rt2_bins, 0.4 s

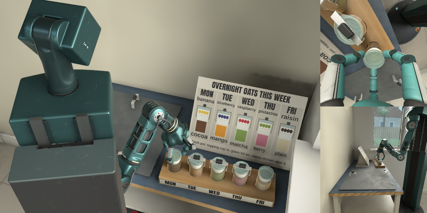R 273 -274 919, 0 0 -100, -8 100 0, 49, tips 0 -32 152, 29 17 152, -28 16 152. Base. Camera -587 -162 2012, 71 -5 -70, -9 -100 -2

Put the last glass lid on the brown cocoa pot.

0 128 128 126 128 128 128 196 128 123 129 134 131 130 122 132 131 128 128 128
